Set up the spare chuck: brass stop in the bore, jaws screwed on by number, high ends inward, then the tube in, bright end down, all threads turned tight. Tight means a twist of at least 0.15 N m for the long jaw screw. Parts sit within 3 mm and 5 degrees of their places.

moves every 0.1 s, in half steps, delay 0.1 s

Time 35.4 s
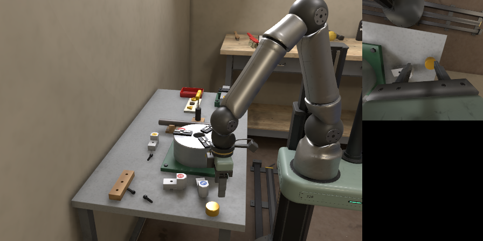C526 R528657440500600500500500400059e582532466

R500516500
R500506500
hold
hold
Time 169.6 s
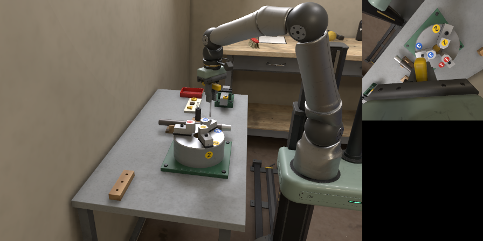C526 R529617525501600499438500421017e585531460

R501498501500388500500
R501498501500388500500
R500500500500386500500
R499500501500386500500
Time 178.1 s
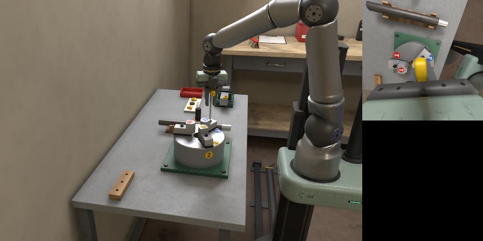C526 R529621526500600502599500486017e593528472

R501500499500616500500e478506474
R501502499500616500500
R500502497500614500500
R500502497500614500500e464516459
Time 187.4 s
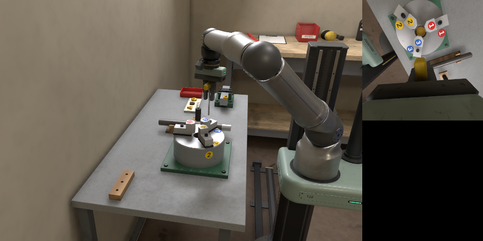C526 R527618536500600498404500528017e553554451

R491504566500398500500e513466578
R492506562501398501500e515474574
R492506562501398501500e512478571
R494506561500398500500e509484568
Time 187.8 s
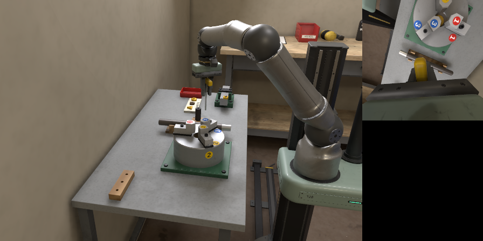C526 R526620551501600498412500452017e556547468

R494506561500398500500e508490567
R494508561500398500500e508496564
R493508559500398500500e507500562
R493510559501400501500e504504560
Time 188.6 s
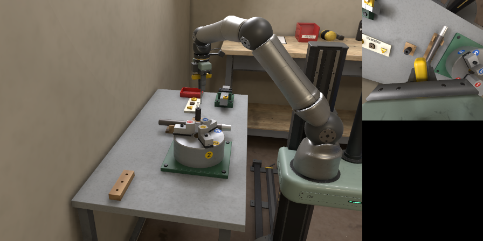C526 R523624578503600501548499412017e558549497

R492520565501400501500e504520560
R493526559501406501500
R493530551500416500500
R496528534500442500500
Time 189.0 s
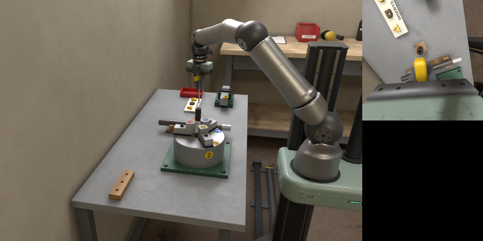C526 R521630591502600502594499465017e558554510

R500526514501468501500
R500514503501486501500
R500504500500496500500
R500500500
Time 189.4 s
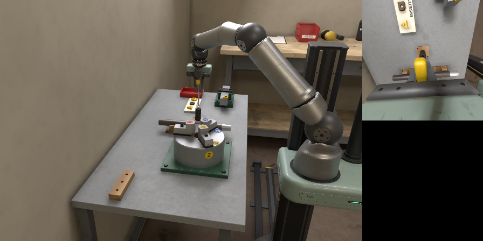C526 R521633593501600503598500480017e559555512

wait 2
R500512500
R500524497
R500526497
R500518500
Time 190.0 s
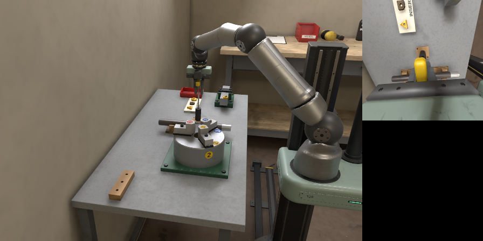C526 R521637593501600502598500480017e558555512

R501510501
hold
hold
R500516500
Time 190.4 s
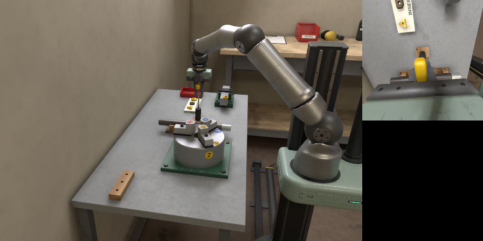C526 R521639593501600503598500480017e558556513

R500534500
R500542500
R499542499
R500536500
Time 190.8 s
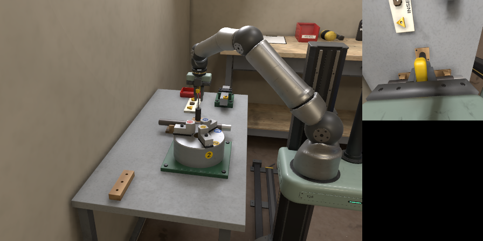C526 R521646593501600502598500480017e556558514

R500528500
R500520500
R500514500500500500515
R500506500e493504496
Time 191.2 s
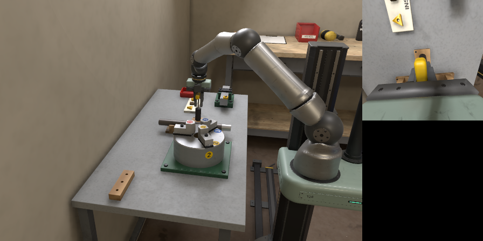C526 R521652593501600502598500480022e555560515

hold
hold
R501496501
R500476500
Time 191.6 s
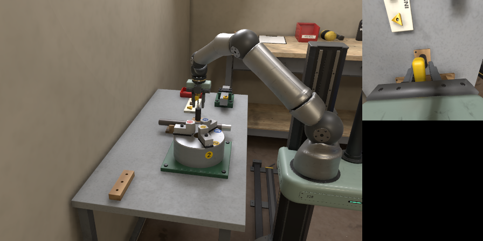C526 R521652593501600503598500480032e554560514

R499452496
R498428486
R495414474503506500500
R494420467513526496500
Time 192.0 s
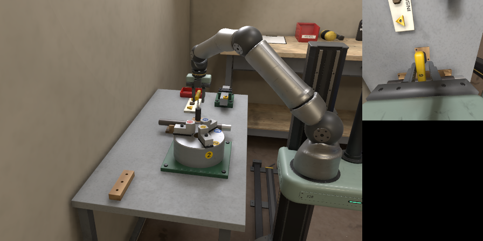C526 R521640591501600503598500479032e558554510

R493434460520548492514
R491450456523556489500
R493462452523558487500e471502423
R494484447520558484500e460518428
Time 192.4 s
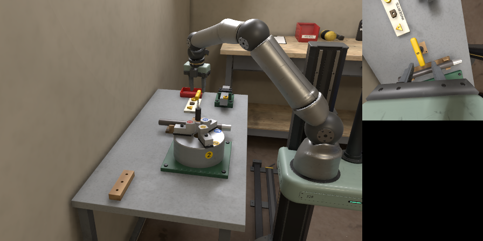C526 R519626582510598516584500446046e555550493

R495504445519558482500
R497524453516558479500
R500542462515558478500
R502552470513558476500
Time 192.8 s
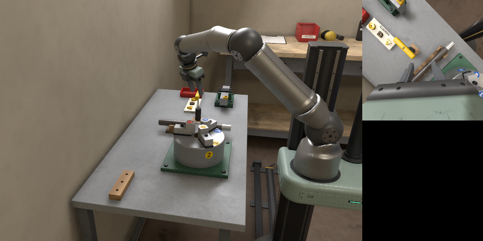C526 R518630570536591519548500412046e544560483

R505556476509558475500
R503562480506558475500
R505564485504558475500e454594541
R505560487499552476500e465590550
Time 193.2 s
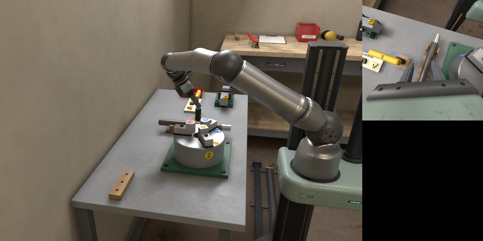C526 R519641565556583506511500401046e532579488

R505558490498546480500
R502546493499532487500
R502532496499516493500
R501516499
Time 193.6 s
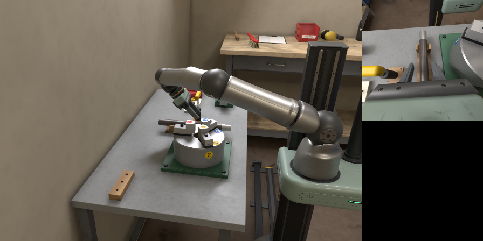C526 R519653563566574488481500402046e529591497

R500506500
hold
hold
hold
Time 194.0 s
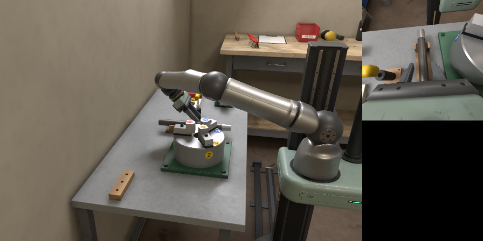C526 R519654563566574487480500402046e529591497

R503516500
R507534499
R509542497
R509538497
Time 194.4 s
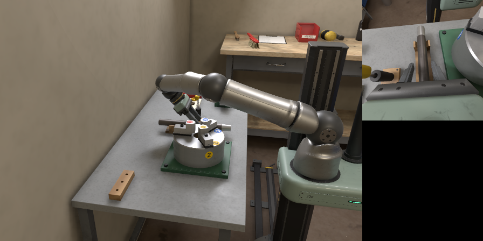C526 R521660563566574487480500402046e528593496

R506530497
R504520499
R503510500
hold
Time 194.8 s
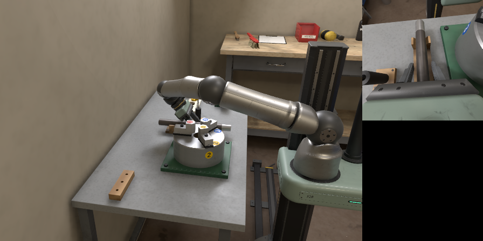C526 R522665563566574487480500402046e527595496

hold
R500500500500500500460
R500500500500500500460
R500500500500500500460
R500498500500500500490
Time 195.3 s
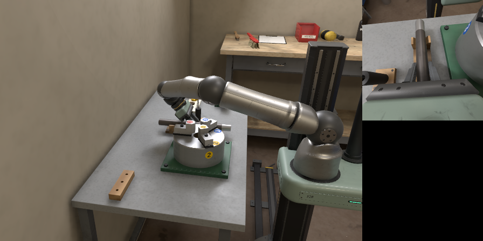C526 R522665563566574487480500402030e527595496

R500498500500500500490
R500498500500500500490
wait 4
R500478500
R500454497501496504500e505472482
R496432484502482520500e514428448
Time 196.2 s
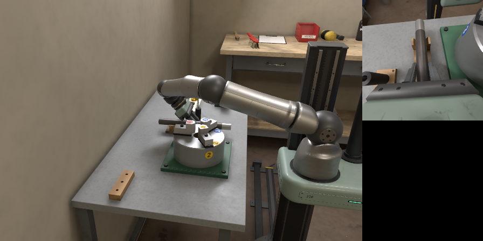C526 R522659562564576489483500401030e528592494

R491416470503470533500e531390422
R490408463503464541500e552372415
R490412460499462545500
R490416457494462547500
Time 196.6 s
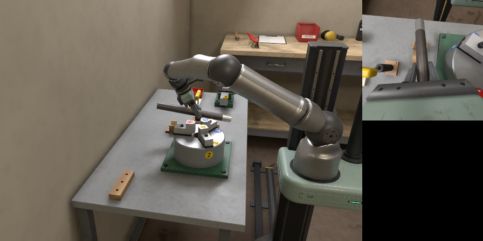C526 R520641554537593504512500401030e539566477

R490418457492462546500
R489418456487460545500
R490418454485460542500
R490418452480460540500e610424509
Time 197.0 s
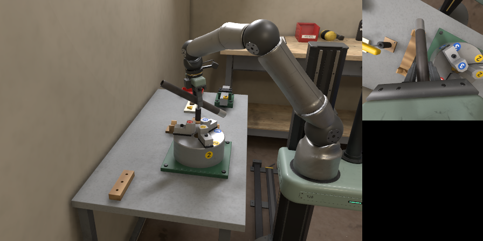C526 R517624544502600501543500410030e563542472

R492418447476460542500
R493418446473462539500
R495418445471462536500
R495418442468460533500
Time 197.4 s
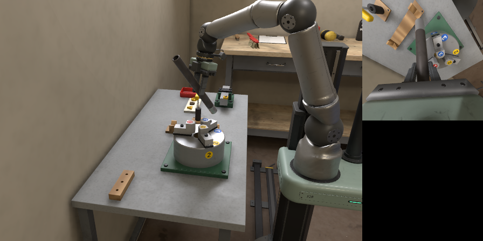C526 R516609533478596481566500424030e585530477

R496416438464460531500
R499416429461460529500
R501426425462460524500
R502466432464462520500
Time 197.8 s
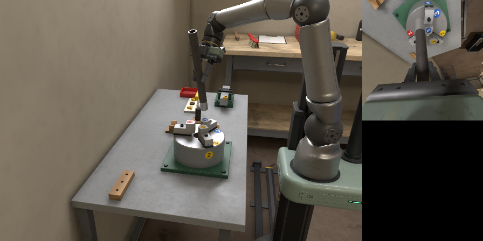C526 R516592518469580449586500448030e592528481

R502508446467468515500
R501528469477480508500
R502526487489492502500
R501514499
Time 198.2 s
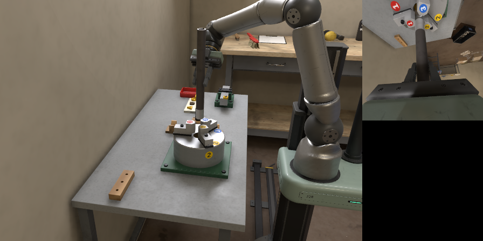C526 R516597510472567431593500463030e586530482

R501504501
hold
hold
hold
R500502500499498501500
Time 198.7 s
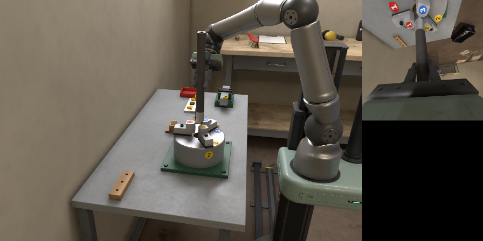C526 R516598510473567431593500463030e585531482

R501508499496498501500
R501510499496500501500
R500508500
R500506500
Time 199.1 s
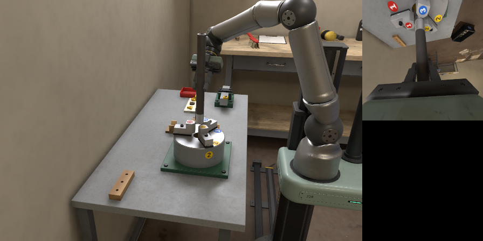C526 R516600510472566430593500463030e584531483

R501504501
R501502501
hold
hold
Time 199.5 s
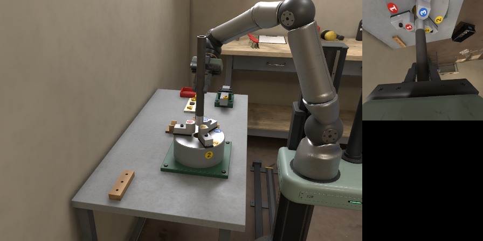C526 R516601510472566430593500463030e583531483

hold
R501512501
R501530501
R501538501
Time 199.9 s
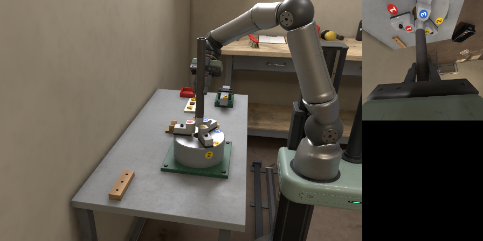C526 R516605510472566430593500463030e581532483

R501540501
R500540500
R500538500
R503530500e477510499
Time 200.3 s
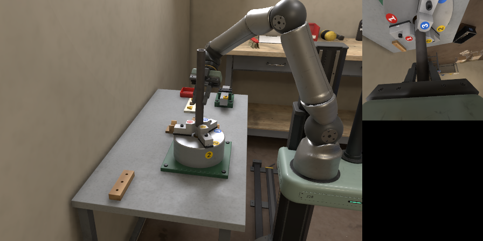C526 R516615510472566430593500463030e577534484

R501520501
R501512501
R500512500500500500516
R500506500
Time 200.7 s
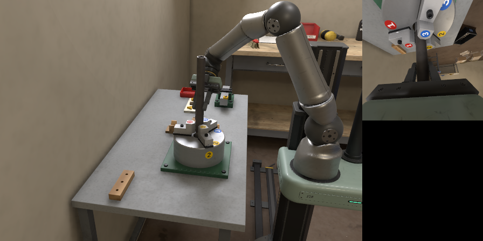C526 R516619510472566430593500463035e574536484

hold
hold
R501498501
R504484510
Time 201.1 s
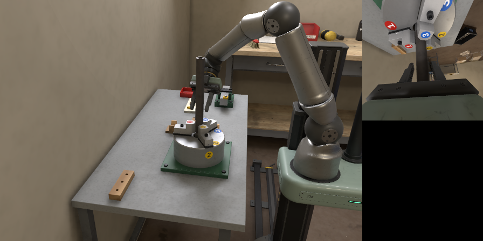C526 R516619510472566430593500463046e574536484

R508466520500500500534
R512454527
R512448530
R512442530
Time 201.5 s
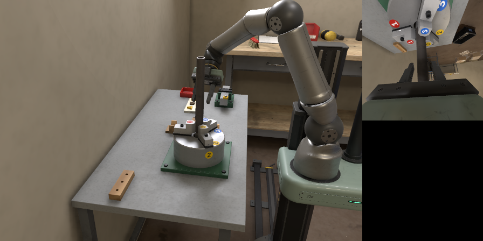C526 R519610516472566430593500463046e577534486

R512436530
R512434530
R511438526
R508454520
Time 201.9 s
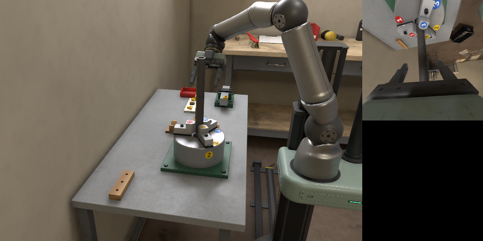C526 R521595522472566430593500463080e580533487

R505470514
R503484506
hold
hold
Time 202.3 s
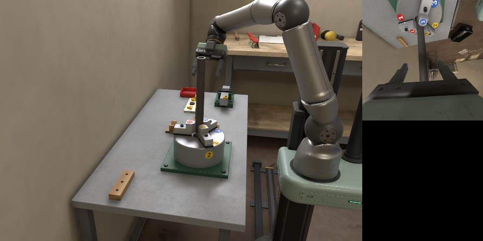C526 R522591524472566430593500463080e581533488

hold
hold
hold
hold
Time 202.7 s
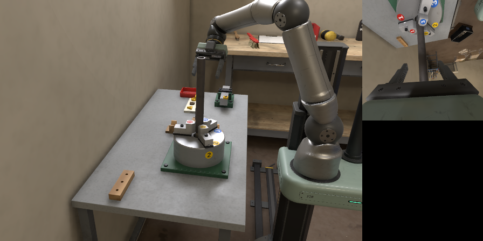C526 R522591524472566430593500463080e581533488

hold
hold
hold
hold
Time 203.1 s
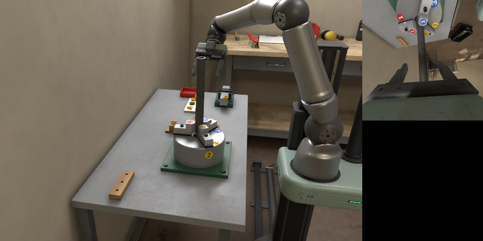C526 R522591524472566430593500463080e581533488

done
